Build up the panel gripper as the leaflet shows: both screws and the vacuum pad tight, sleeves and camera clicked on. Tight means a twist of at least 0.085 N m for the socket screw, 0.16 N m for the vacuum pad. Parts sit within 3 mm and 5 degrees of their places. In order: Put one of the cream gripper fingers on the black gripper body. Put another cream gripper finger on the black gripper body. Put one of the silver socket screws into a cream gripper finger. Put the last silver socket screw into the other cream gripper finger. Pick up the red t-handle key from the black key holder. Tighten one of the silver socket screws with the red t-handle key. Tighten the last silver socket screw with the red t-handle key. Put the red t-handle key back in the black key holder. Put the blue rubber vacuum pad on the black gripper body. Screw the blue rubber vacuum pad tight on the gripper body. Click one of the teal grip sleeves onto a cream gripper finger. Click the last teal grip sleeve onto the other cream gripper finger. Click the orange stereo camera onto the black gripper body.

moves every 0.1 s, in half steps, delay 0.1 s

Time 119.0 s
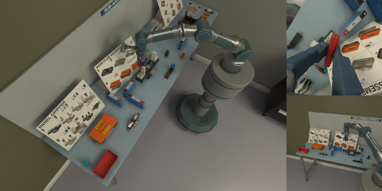C561 R507768463501600500400501510017e601687469

R506500504500540500500
R505500502500540500500
R505500502500540500500
R505500502500540500500
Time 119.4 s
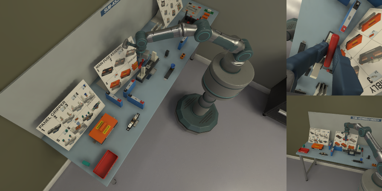C561 R507768463501600499407501538017e601686469

R506500504500540500500
R506500504500540500500
R506500504500540500500
R505500502500540500500
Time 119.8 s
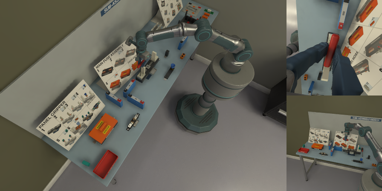C561 R508768464501600499422501562017e601686469

R505500502500540500500
R505500502500540500500
R507500501500540500500
R507500501500530500500
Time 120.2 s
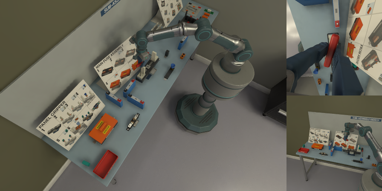C561 R508768464501600499443501582017e601685470

R504500500500520500500
R504500500500514500500
R504500500500512500500
R504500500500512500500
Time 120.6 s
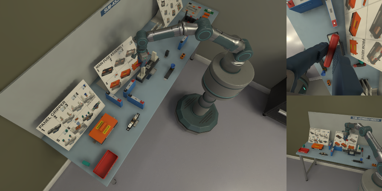C561 R508768464501600499458501591017e602685470

R504500500500512500500
R504500500500508500500
hold
hold
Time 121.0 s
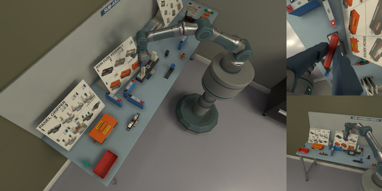C561 R509768464501600499465501594017e602684470

R504494500
R504488500500496500500
R504484500500480500500
R504484498500458500500
R501492497500430500500
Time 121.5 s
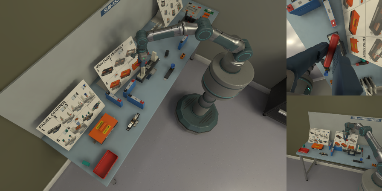C561 R508767464501600499460501592017e602684470

R497498495500410500500
R499500494501400502500
R501498493499402503500
R502496495499420503500
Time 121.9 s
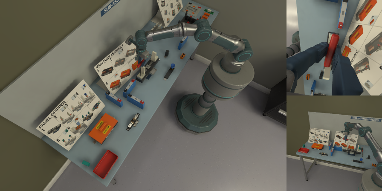C561 R508766464501600500416501554017e601686469

R503496496500442500500
R504498498500468500500
hold
hold
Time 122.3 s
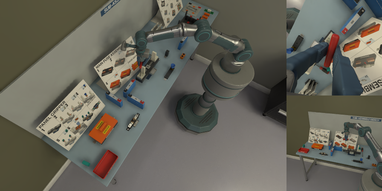C561 R507766463501600500401501513017e601686469

R504498500500500500500
R504504500
R504510500
hold
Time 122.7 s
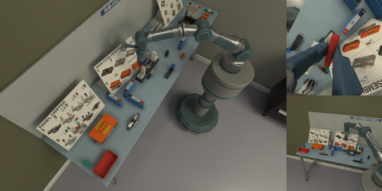C561 R507767463501600500401501512017e601686469

hold
R504500503500514500500
R504500503502530499500
R504500503502538499500
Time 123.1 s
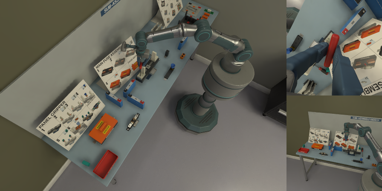C561 R507768463501600500401501515017e601686469

R505500502502538499500
R506500504500538500500
R506500504500538500500
R506500504500538500500
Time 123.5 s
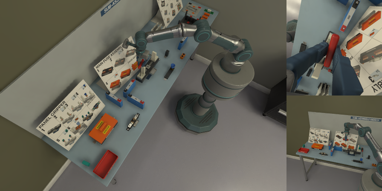C561 R507768463501600500409501541017e601687469

R505500502502538499500
R505500502502540499500
R507500501502538499500
R504496500500488500500
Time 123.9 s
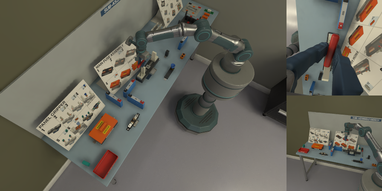C561 R508768464501600499423501564017e601686469

hold
hold
hold
hold
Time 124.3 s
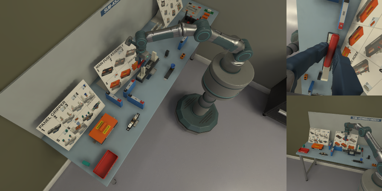C561 R507768464501600499419502559017e601686469

R504496500501512502500
R506496499503522501500
R506496499503518501500
hold
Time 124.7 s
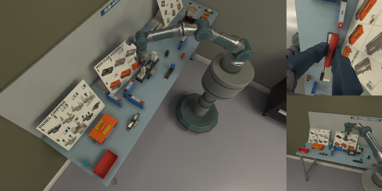C561 R508768464501600500424501565017e601685469

hold
R504498503500514500500
R505498502500524500500
R505496502500520500500
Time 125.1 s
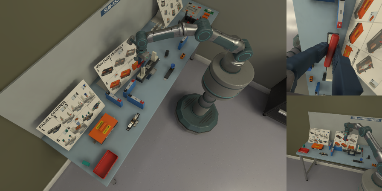C561 R508768464501600500428501570017e601685469

hold
hold
R504496498502484499500
R504496498500470500500
